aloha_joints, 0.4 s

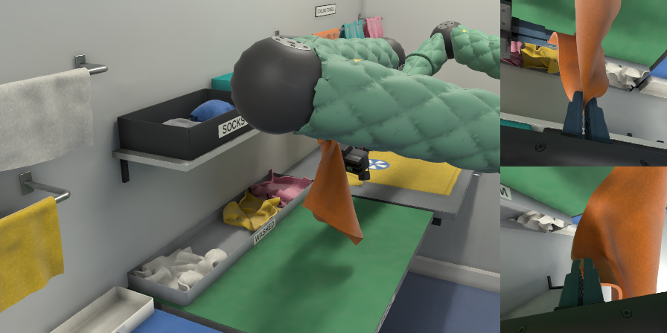R joints 104 48 -124 129 159 7 -76, 628 1 201, 27 88 -38, -96 29 -2, 3. L joints 110 43 -95 138 73 -87 96, 596 82 350, 54 0 -84, 0 100 0, 5. Torso joints 651. Base. Camera 207 1148 684, 45 -82 -34, -88 -48 -1
[1.923, 0.746, -1.664, 2.407, 1.269, -1.526, 1.676, 0.05, 1.816, 0.835, -2.166, 2.255, 2.783, 0.123, -1.327, 0.03, 0.651, 0.000, 0.000, 0.000]

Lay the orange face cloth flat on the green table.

[1.910, 0.737, -1.653, 2.393, 1.357, -1.528, 1.663, 0.04, 2.149, 0.788, -2.434, 2.286, 2.826, -0.047, -1.268, 0.03, 0.651, 0.000, 0.000, 0.000]
